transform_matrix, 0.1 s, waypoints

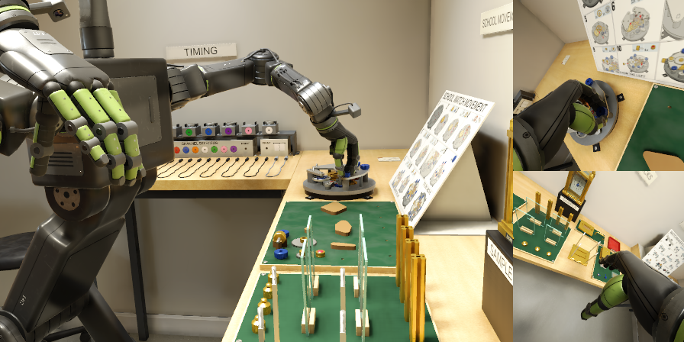R 350 -458 254, 0 0 -100, 100 0 0, 96, tips 15 -12 123, 21 106 124, 4 106 125, -13 107 122, -28 104 102. L 453 381 65, 0 0 -100, -40 -92 0, 15, tips 16 -31 124, 24 -62 125, 5 -61 125, -10 -41 63, -21 -39 57. Base. Camera 683 -835 344, -36 91 -21, 93 35 -5
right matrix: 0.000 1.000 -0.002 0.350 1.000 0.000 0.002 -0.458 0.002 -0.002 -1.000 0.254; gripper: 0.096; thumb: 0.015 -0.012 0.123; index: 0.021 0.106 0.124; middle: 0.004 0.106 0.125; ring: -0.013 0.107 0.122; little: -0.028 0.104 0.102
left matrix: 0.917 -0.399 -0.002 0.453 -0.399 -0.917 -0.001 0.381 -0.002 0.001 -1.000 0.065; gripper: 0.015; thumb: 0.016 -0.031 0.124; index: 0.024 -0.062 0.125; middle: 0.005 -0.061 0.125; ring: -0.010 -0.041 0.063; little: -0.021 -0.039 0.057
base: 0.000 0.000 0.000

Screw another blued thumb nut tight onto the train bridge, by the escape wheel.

right matrix: 0.000 1.000 -0.001 0.350 1.000 0.000 0.001 -0.458 0.001 -0.001 -1.000 0.254
left matrix: 0.838 -0.546 -0.001 0.453 -0.546 -0.838 0.000 0.381 -0.001 0.001 -1.000 0.063; gripper: 0.000; thumb: 0.018 -0.059 0.112; index: 0.022 -0.049 0.120; middle: 0.005 -0.046 0.119; ring: -0.010 -0.041 0.060; little: -0.020 -0.040 0.054
base: 0.000 0.000 0.001
